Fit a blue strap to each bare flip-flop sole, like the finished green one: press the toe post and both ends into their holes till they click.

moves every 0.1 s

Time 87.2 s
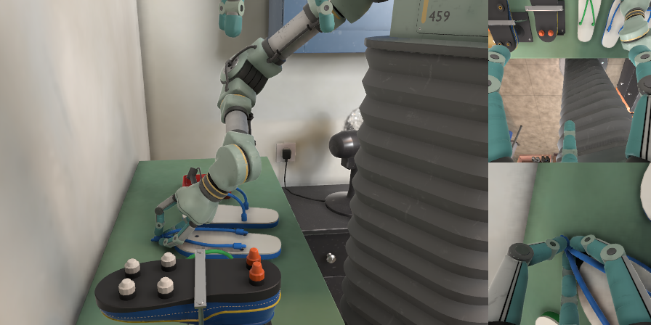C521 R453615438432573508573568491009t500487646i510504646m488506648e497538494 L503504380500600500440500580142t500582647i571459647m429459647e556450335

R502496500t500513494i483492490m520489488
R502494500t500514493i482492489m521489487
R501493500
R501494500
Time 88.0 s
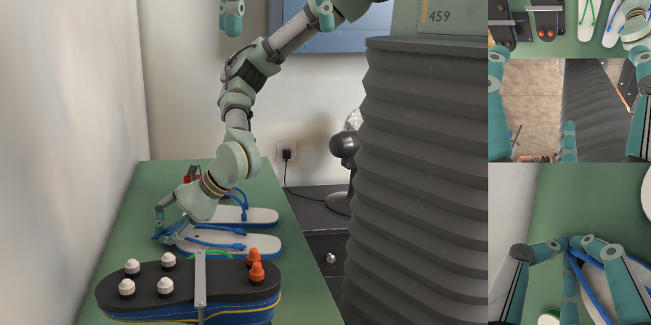C521 R453613438432573508573568491008t500488646i510503646m489507648e496538495 L503504380500600500440500580142t500582647i571459647m429459647e556450335

hold
hold
hold
R502498500500500499500
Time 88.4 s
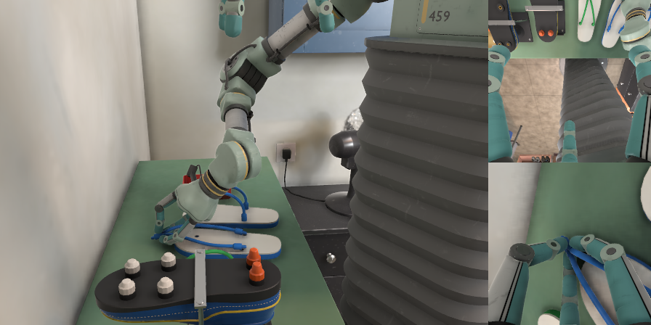C521 R453613438432573508573568491008t500488646i510503646m489507648e496537495 L503504380500600500440500580142t500582647i571459647m429459647e556450335

R503496500499500493500
R505492500498500486500
R507488500497500477500
R509485499496500469500
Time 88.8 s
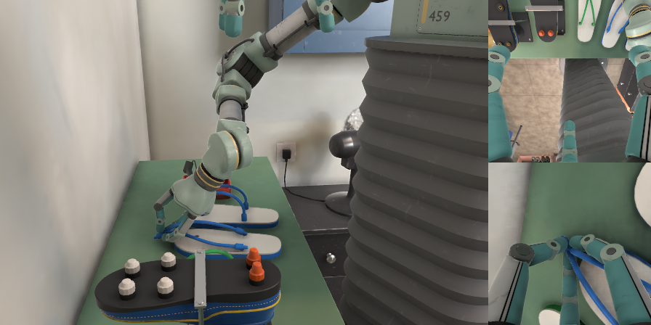C521 R455612438444582507582557490008t500488646i510503646m489507648e494534496 L503504380500600500440500580142t500582647i571459647m429459647e556450335

R512484499496499463500
R514484498495499459500i481492488m521487486
R517484498495499458500t500516491i478490486m524486484
R520486497494499457500t500517490i476489484m526485482
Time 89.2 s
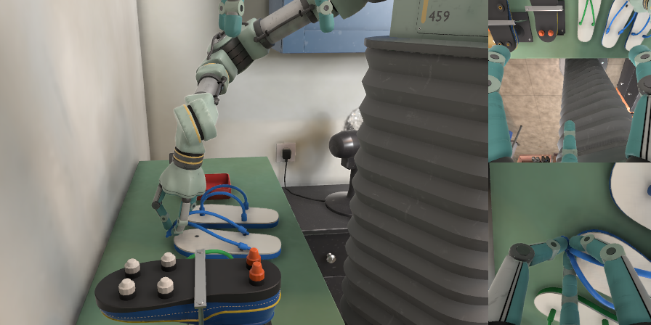C521 R460608438482598504598519489007t500488646i510502646m489507648e489525498 L502504380500600500440500580142t500582647i571459647m429459647e556450335

R522488496494500459500t500518489i475489482m526484480
R522490496495500461500m526484481
R521492495495500465500t500513493i481493489m519488487
R519494496496499471500
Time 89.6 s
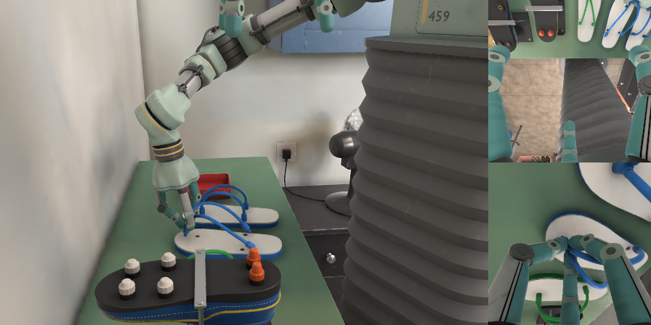C521 R466606437517599500598483489007t500488646i510502646m490507647e486522495 L502504380500600500440500580142t500582647i571459647m429459647e556450334

R517496497497499478500
R514497497498499485500
R510498499499500491500
R506498499
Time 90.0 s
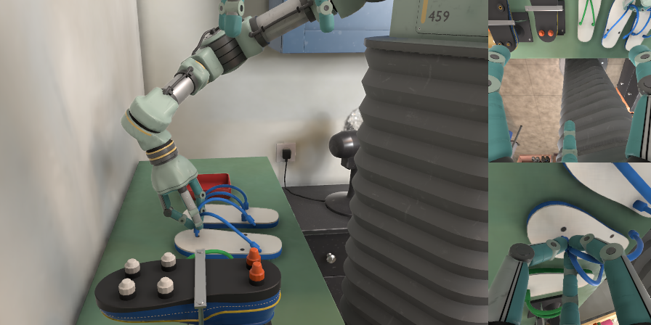C521 R470605436537593498593463491007t500488646i510502646m490507647e485523492 L502504380500600500440500580142t500582647i571459647m429459647e556450334

hold
hold
hold
hold
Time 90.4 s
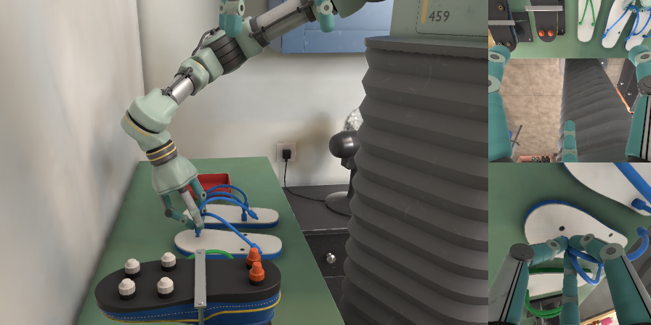C521 R471606436538592497592462490007t500488646i510502646m490507647e485523491 L503504380500600500440500580142t500582647i571459647m429459647e556450334

hold
hold
hold
hold
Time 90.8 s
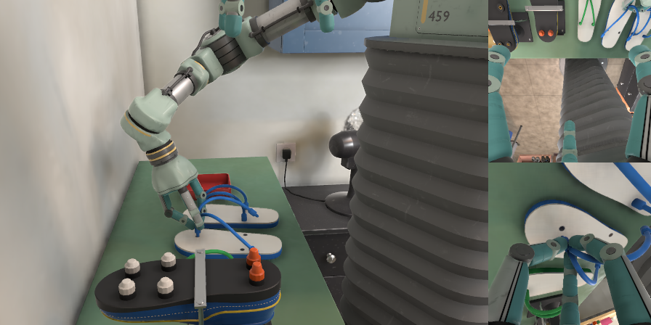C521 R471606436538592497592462490007t500488646i510502646m490507647e485523491 L502504380500600500440500580142t500582647i571459647m429459647e556450334

hold
hold
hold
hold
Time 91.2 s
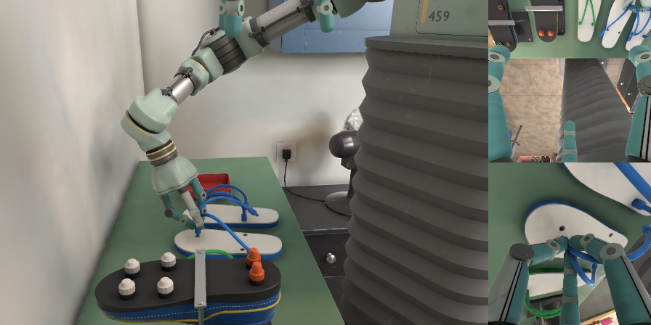C521 R471606436538592497592462490007t500488646i510502646m490507647e485523491 L503504380500600500440500580142t500582647i571459647m429459647e556450334

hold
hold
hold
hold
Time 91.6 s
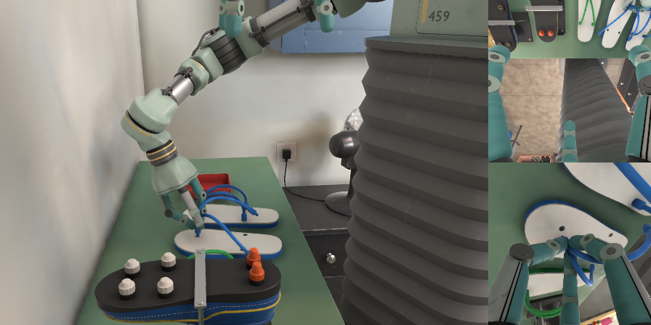C521 R471606436538592497592462490007t500488646i510502646m490507647e485523491 L502504380500600500440500580142t500582647i571459647m429459647e556450334

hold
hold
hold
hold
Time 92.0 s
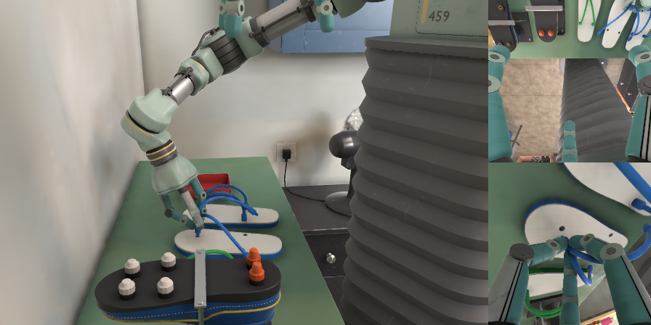C521 R471606436538592497592462490007t500488646i510502646m490507647e485523491 L502504380500600500440500580142t500582647i571459647m429459647e556450334

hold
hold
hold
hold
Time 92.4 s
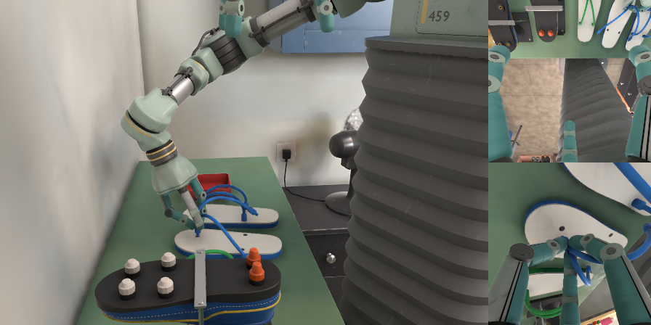C521 R471606436538592497592462490007t500488646i510502646m490507647e485523491 L502504380500600500440500580142t500582647i571459647m429459647e556450334

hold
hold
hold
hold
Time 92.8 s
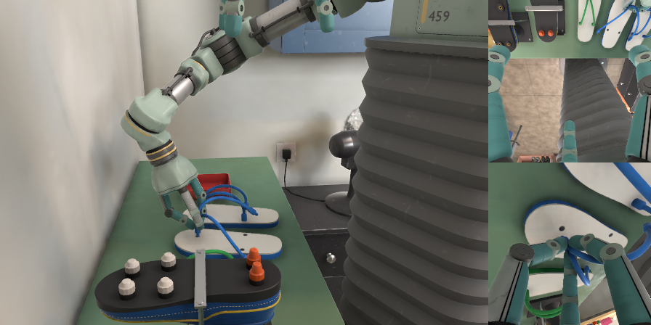C521 R471606436538592497592462490007t500488646i510502646m490507647e485523491 L502504380500600500440500580142t500582647i571459647m429459647e556450334

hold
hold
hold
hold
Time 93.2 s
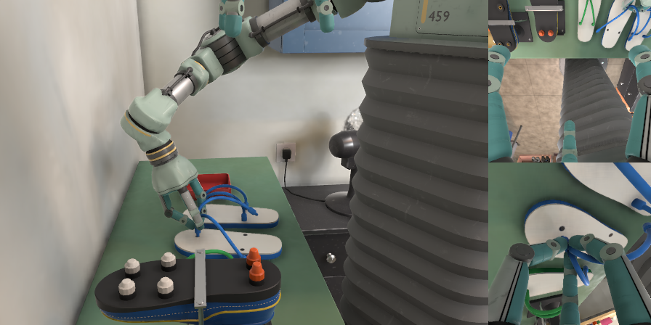C521 R471606436538592497592462490007t500488646i510502646m490507647e485523491 L502504380500600500440500580142t500582647i571459647m429459647e556450334

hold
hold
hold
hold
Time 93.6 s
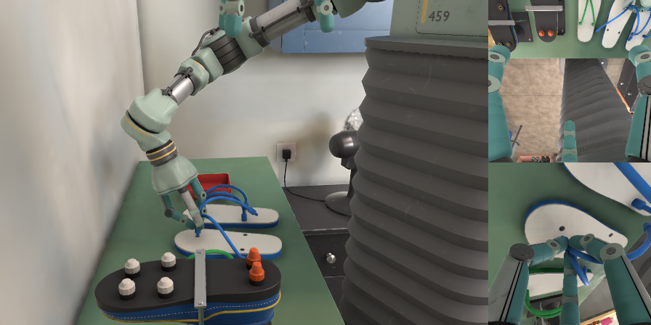C521 R471606436538592497592462490007t500488646i510502646m490507647e485523491 L502504380500600500440500580142t500582647i571459647m429459647e556450334

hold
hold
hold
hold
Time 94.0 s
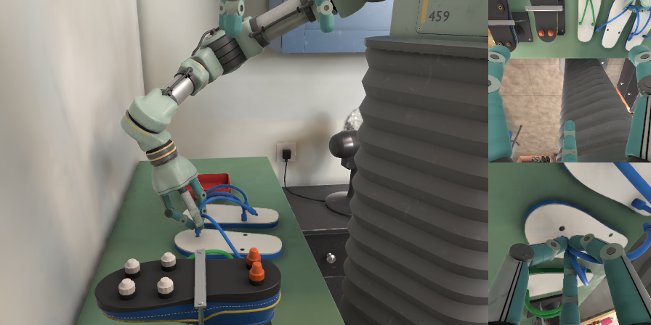C521 R471606436538592497592462490007t500488646i510502646m490507647e485523491 L502504380500600500440500580142t500582647i571459647m429459647e556450334

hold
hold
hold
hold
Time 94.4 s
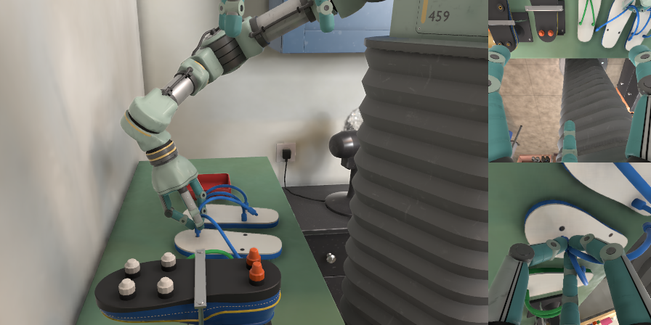C521 R471606436538592497592462490007t500488646i510502646m490507647e485523491 L502504380500600500440500580142t500582647i571459647m429459647e556450334

R500499503505500498500
R499500506508500497500
R499501505509500497500
R499501504
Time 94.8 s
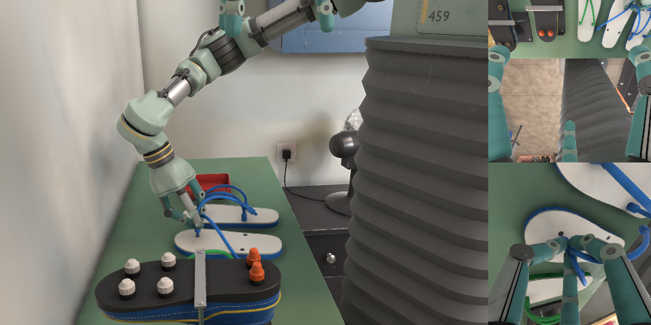C521 R470606437540591504591460488007t500488646i510502646m490507647e485523488 L503504380500600500440500580142t500582647i571459647m429459647e556450334

R501502501
R501502501
R502504501
R502504501
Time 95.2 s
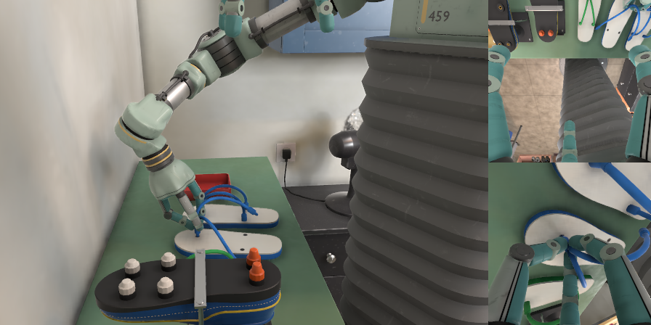C521 R470607438541591505591460487007t500488646i510502646m490507647e485524487 L503504380500600500440500580142t500582647i571459647m429459647e556450334

R502505501
R502505501
Ri480493488m520487486
Rt500515491i478491486m523486484
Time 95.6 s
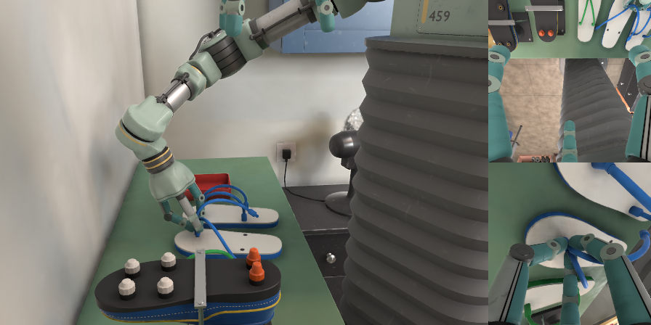C521 R470608438541591505591460487007t500488646i510502646m490507647e485524486 L503504380500600500440500580142t500582647i571459647m429459647e556450335

Rt500517490i476490484m525484482
Rt500518490i475490483m525484481
hold
hold
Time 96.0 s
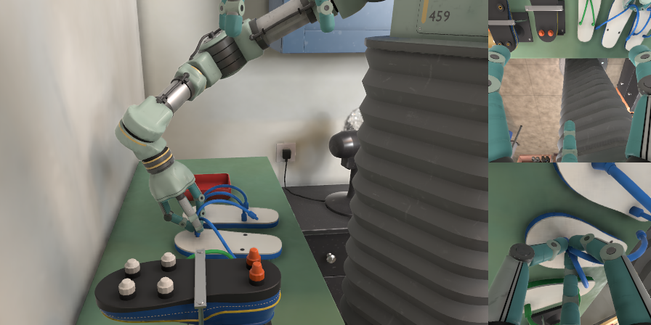C521 R470608438541591505591460487007t500489646i510502646m490508647e485524486 L503504380500600500440500580142t500582647i571459647m429459647e556450335

hold
R503503500t500521487i471488479m529481477
R504505501t500525483i466485471m534478469
R504507501t500526482i465484470m535478468
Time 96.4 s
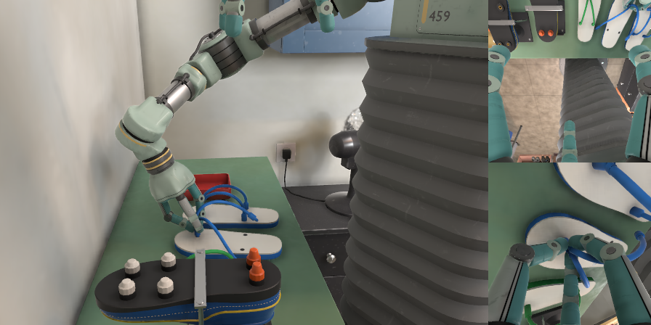C521 R470609438541591505591460487006t500490645i510501645m491508647e485525486 L503504380500600500440500580142t500582647i571459647m429459647e556450335

R504507501
R504508501
R505509501
R505511501
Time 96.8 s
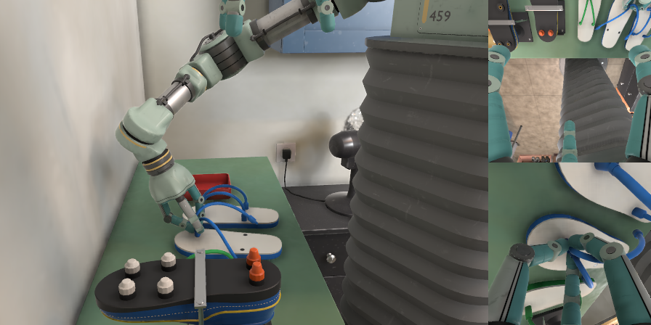C521 R470610438540591505591461487006t500491644i511500645m493510647e485525486 L503504380500600500440500580142t500582647i571459647m429459647e556450335

R506511502
R506510502
hold
Rt500520487i466492474m528471470
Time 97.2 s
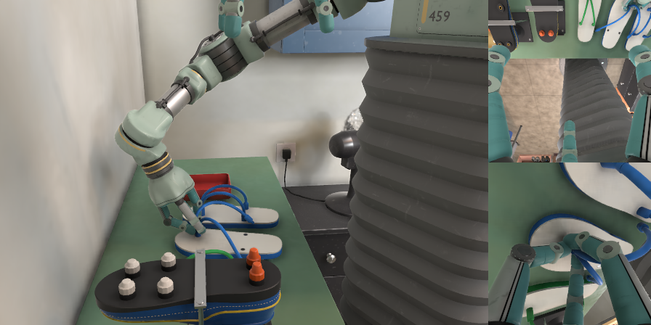C521 R470611437540591504591461487005t500494642i510494643m498515645e485526485 L502504380500600500440500580142t500582647i571459647m429459647e556450335

hold
hold
hold
hold
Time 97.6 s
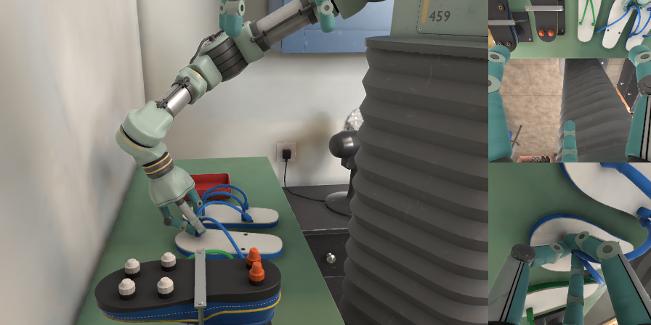C521 R470611437540592504591461487005t500494642i510494643m498514645e485526485 L503504380500600500440500580142t500582647i571459647m429459647e556450335

hold
hold
hold
hold
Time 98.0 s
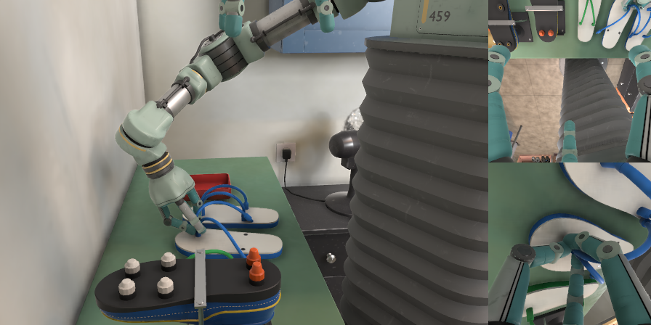C521 R470611437540592504591461487005t500494642i510494643m498515645e485526485 L503504380500600500440500580142t500582647i571459647m429459647e556450335

hold
hold
hold
R506505504i467491473m528473470
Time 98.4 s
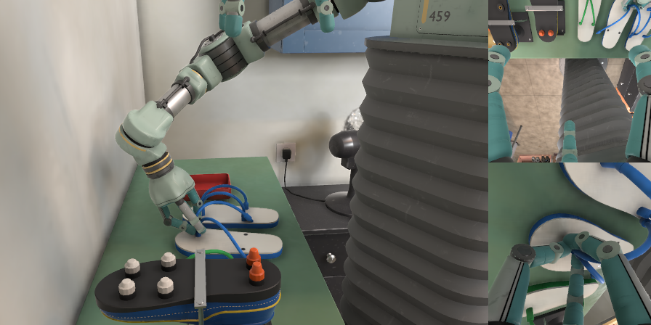C521 R470611437540592504591461487005t500494642i510494643m498515645e485526485 L503504380500600500440500580142t500582647i571459647m429459647e556450335

R503501502t500516490i471492478m525475475
R500498499t500502498i486501491m510483489
R499496499t500486503i505512501m490495499
Rt500482504i512516503m482499501
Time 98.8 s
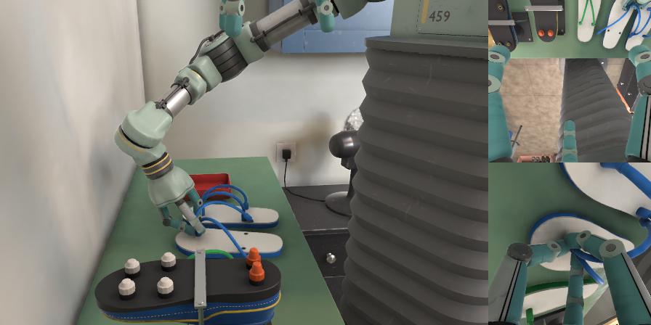C521 R470611438541591505591460487010t500488643i512496643m494514645e485526484 L503504381500600500440500580142t500582647i571459647m429459647e556450335

R498495499500500501500t500484505i513518504m480500502
R497495499500500503500i512516504m483500502
R492496500501500507500t500494502i503507501m494499501
R486496502501500511500i499502500m500499500
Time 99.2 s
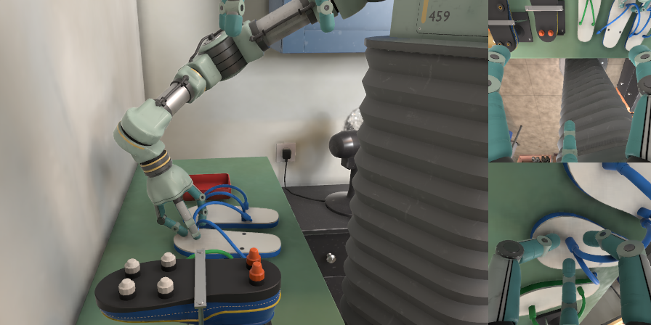C521 R468610437539592505592462487035t500478646i524514647m476513647e485525485 L503504380500600500440500580142t500582647i571459647m429459647e556450335

R480492503502500516500t500495501i497498500
R477485503502500518500t500502501i496497500m504499500
R485472504506500512500t500505500i496497500m504498500
R498458504510501504500i496497500m504498500
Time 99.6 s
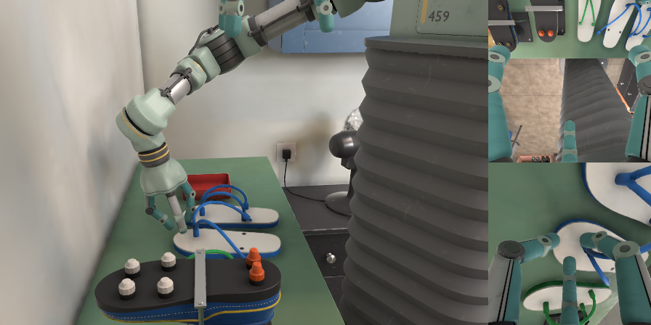C521 R461607438524597507596478486030t500478647i520512647m480511647e484522488 L502504380500600500440500580142t500582647i571459647m429459647e556450335

R515446507518504493500t500505498i494496498m505497498
R530442510524507486500t500511495i486492493m513492493
R545451516526511482500t500501500i499500500m501500500
R556466521525515482500t500497502i503502502
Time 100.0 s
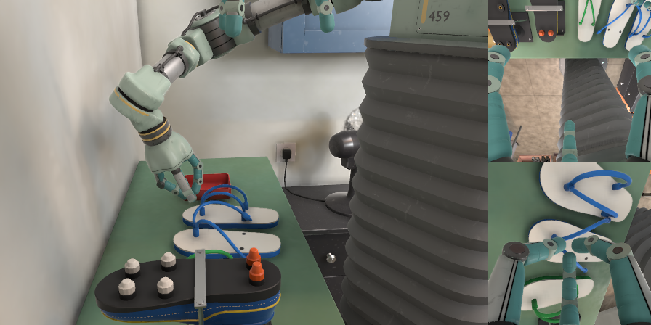C521 R470590442535589527592472473013t500485645i512507644m488507644e480514485 L503504380500600500440500580142t500582647i571459647m429459647e556450334

R556489522521518485500
R550507521516519490500
R537518515511515494500
R524521510506510498500
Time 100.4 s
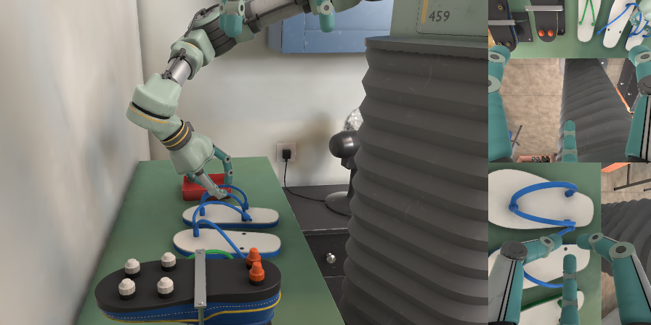C521 R484591448550580534582469452022t500481647i516509647m484510646e480513487 L503504381500600500440500580142t500582647i571459647m429459647e556450335

R514515504503505499500
hold
hold
R502500500
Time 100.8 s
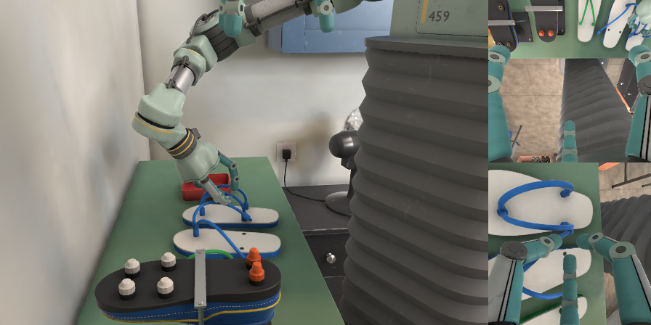C521 R486594449551579534581469449022t500481647i516509647m484510646e481515487 L502504380500600500440500580142t500582647i571459647m429459647e556450334

hold
hold
hold
hold
R501506501502500496500t500503499i497498499m501499500
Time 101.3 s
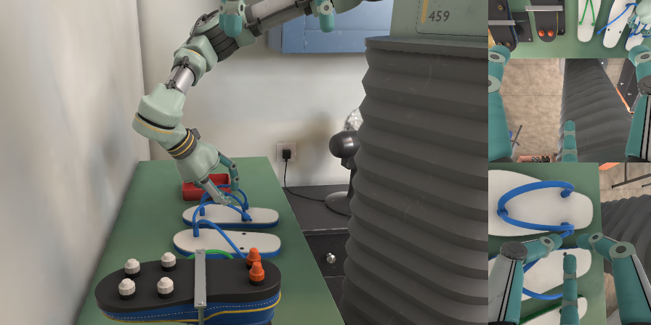C521 R486595449551579534581469449022t500481647i516509647m484510646e481515487 L503504380500600500440500580142t500582647i571459647m429459647e556450335

R501514502505500493500t500506498i493496497m505496498
R501521502505500492500t500501500i499500500m499500500
R502521502t500503499i497498499m503498499
R502515501t500501501i500500501m500500501
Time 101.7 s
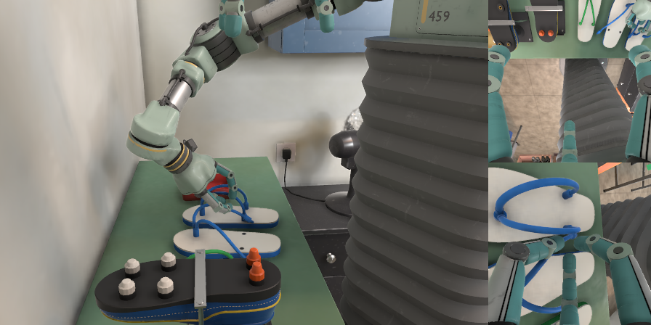C521 R486600450557573537578466448015t500485646i512507645m486508645e481519481 L502504380500600500440500580142t500582647i571459647m429459647e556450335

R502508501t500503501i498498501m502499501
Rt500503501m502499501
Rm503498500
Rt500503498i496498498m504498498
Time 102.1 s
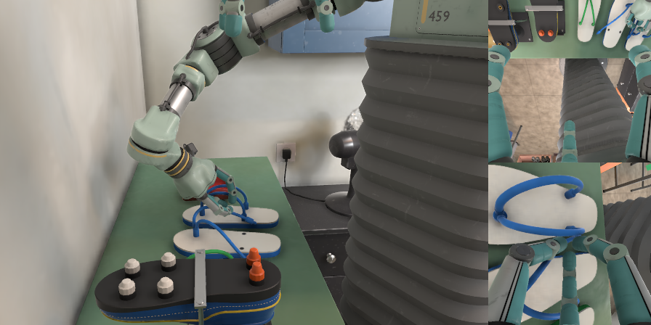C521 R486602450557573537578466448010t500488647i511506647m488507646e482521481 L503504380500600500440500580142t500582647i571459647m429459647e556450335

Rt500501500i499500500m502499500
R500497499501500499500
R499494498502500497500t500499501
R497490497503500493500
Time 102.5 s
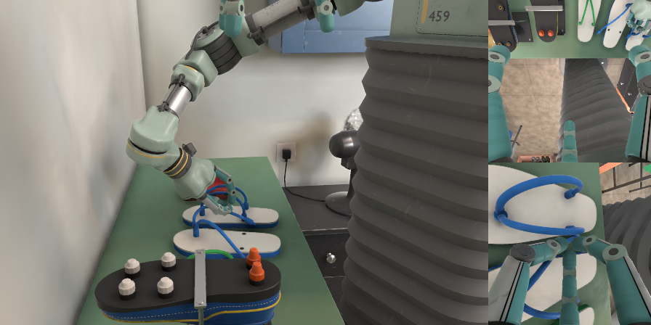C521 R486601450558572538578465448008t500489647i510506646m489506646e482521480 L502504380500600500440500580142t500582647i571459647m429459647e556450335

R495487496505501491500
R495487496505502489500
R496488495505504490500
R502491493503510493500
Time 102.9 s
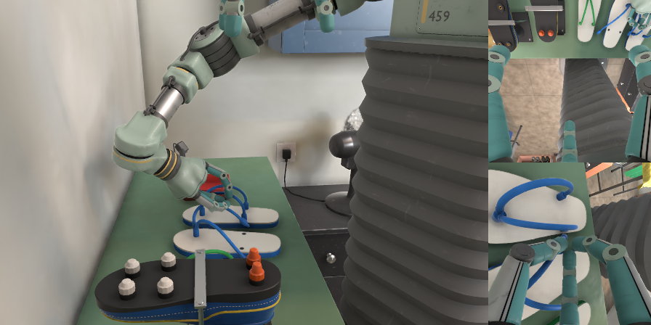C521 R485598449566563540572460444008t500488647i510506647m489506646e481521473 L502504380500600500440500580142t500582647i571459647m429459647e556450335

R509495492501517497500
R515498490500523501500
R518500488499526502500
R518501485499528503500
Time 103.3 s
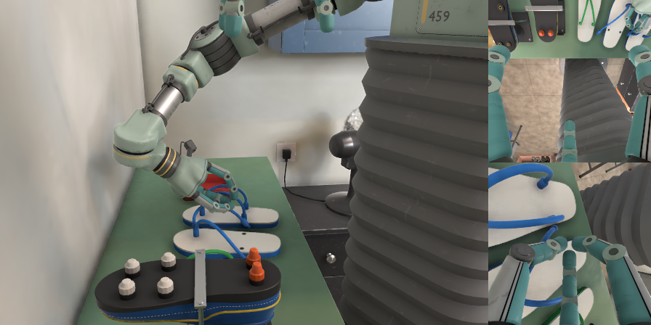C521 R488598446573563527560460431008t500488647i510506647m489506646e481521476 L502504380500600500440500580142t500582647i571459647m429459647e556450335

R517502483499528503500
R514502482499527504500
R512502482500525504500
R510502485500520504500
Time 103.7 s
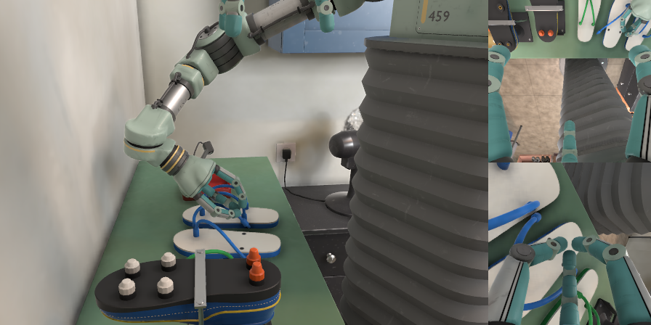C521 R492599439575566503538461416008t500488647i510506647m490506646e483521485 L503504380500600500440500580142t500582647i571459647m429459647e556450335

R509503488500515504500
R509507493500509507500
R509511495501505510500e501499508
R508512498502502510500
